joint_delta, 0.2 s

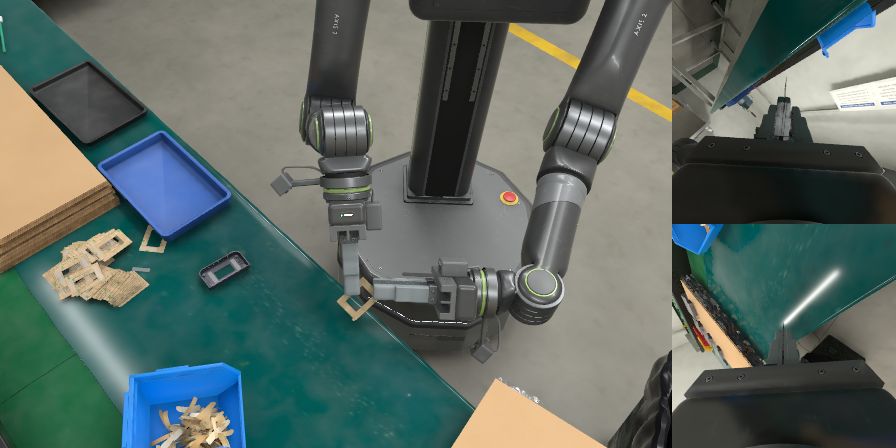R joints 18 7 116 9 -91 97, 577 -221 58, 66 9 -75, -75 0 -66, 0. L joints 40 -14 46 84 -71 43, 579 -180 55, 0 -100 0, 74 0 67, 20. Torso joints 606. Camera 1075 -225 814, -62 -2 -78, -5 100 1

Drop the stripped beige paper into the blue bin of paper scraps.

R499531502528502513503 L490509519500490509500
